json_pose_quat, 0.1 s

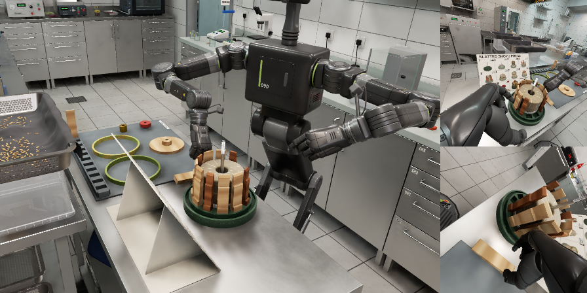R 419 -94 89, 13 -34 -93, 32 90 -28, 26, tips 15 19 124, 16 77 125, 6 44 73, -10 40 65, -21 39 59. L 432 318 292, -35 -62 -70, -87 49 0, 43, tips 15 -7 124, 15 -86 125, 6 -44 74, -10 -40 66, -22 -39 59. Base. Camera 1310 689 741, -71 -54 -45, -62 78 5
{"right": {"position": [0.419, -0.094, 0.089], "rotation": [0.093, 0.151, 0.971, -0.158], "gripper": 0.026, "thumb": [0.015, 0.019, 0.124], "index": [0.016, 0.077, 0.125], "middle": [0.006, 0.044, 0.073], "ring": [-0.010, 0.040, 0.065], "little": [-0.021, 0.039, 0.059]}, "left": {"position": [0.432, 0.318, 0.292], "rotation": [0.332, 0.465, -0.797, 0.194], "gripper": 0.043, "thumb": [0.015, -0.007, 0.124], "index": [0.015, -0.086, 0.125], "middle": [0.006, -0.044, 0.074], "ring": [-0.010, -0.040, 0.066], "little": [-0.022, -0.039, 0.059]}, "base": [0.000, 0.000, 0.000]}

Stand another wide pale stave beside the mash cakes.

{"right": {"position": [0.422, -0.093, 0.070], "rotation": [0.099, 0.155, 0.970, -0.159], "gripper": 0.025, "thumb": [0.015, 0.018, 0.125], "index": [0.016, 0.076, 0.125], "middle": [0.006, 0.044, 0.074], "ring": [-0.010, 0.040, 0.066]}, "left": {"position": [0.431, 0.318, 0.292], "rotation": [0.332, 0.465, -0.797, 0.193], "little": [-0.021, -0.039, 0.059]}, "base": [0.000, 0.000, -0.001]}
